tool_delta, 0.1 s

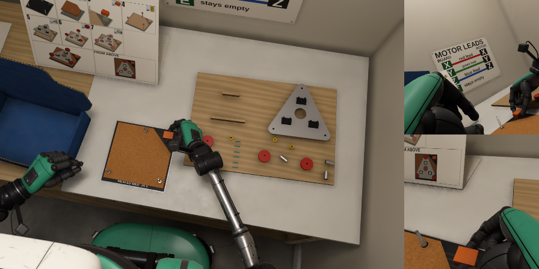R -104 1127 360, -63 77 10, 17 1 99, 9, tips 15 29 124, 16 63 125, 6 44 65, -10 42 58, -21 41 53. L -344 1013 233, 68 64 36, -41 73 -55, 0, tips 15 -36 125, 16 -57 125, 6 -44 74, -10 -40 66, -22 -39 60. Base. Camera 1146, 0 95 31, 100 0 0

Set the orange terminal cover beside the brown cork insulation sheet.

R499500501500500500501t500499500i500502500m500500500r500500500l500500500 L500500500500500500500t500500500i500500500m500500500r500500500l500500500 B500500500
